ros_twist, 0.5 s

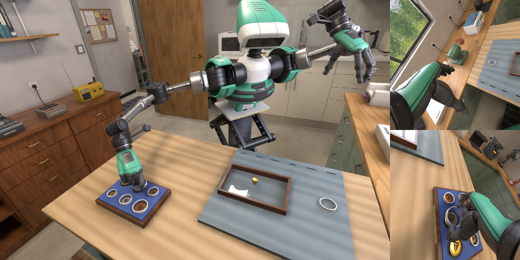R 320 -687 50, -1 0 -100, 100 9 -1, 30, tips 16 16 108, 16 78 108, 6 45 63, -10 43 56, -22 42 51. L 493 27 363, 0 0 -100, -100 0 0, 96, tips 15 12 123, 21 -106 124, 4 -106 125, -13 -107 122, -28 -104 102. Base. Camera 905 -671 564, -81 31 -49, 39 92 -8

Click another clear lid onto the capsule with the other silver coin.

right_twist: {linear: {x: -0.002, y: -0.003, z: -0.007}, angular: {x: 0.01, y: 0.01, z: 0.00}}
right_gripper: {position: 0.015}
right_thumb: {thumb_x: 0.000, thumb_y: 0.000, thumb_z: 0.000}
right_index: {index_x: 0.000, index_y: 0.000, index_z: 0.000}
right_middle: {middle_x: 0.000, middle_y: 0.000, middle_z: 0.000}
right_ring: {ring_x: 0.000, ring_y: 0.000, ring_z: 0.000}
right_little: {little_x: 0.000, little_y: 0.000, little_z: 0.000}
left_twist: {linear: {x: 0.000, y: 0.000, z: 0.000}, angular: {x: 0.00, y: 0.00, z: 0.00}}
left_gripper: {position: 0.096}
left_thumb: {thumb_x: 0.000, thumb_y: 0.000, thumb_z: 0.000}
left_index: {index_x: 0.000, index_y: 0.000, index_z: 0.000}
left_middle: {middle_x: 0.000, middle_y: 0.000, middle_z: 0.000}
left_ring: {ring_x: 0.000, ring_y: 0.000, ring_z: 0.000}
left_little: {little_x: 0.000, little_y: 0.000, little_z: 0.000}
cmd_vel: {linear: {x: 0.000, y: 0.000}, angular: {z: 0.000}}
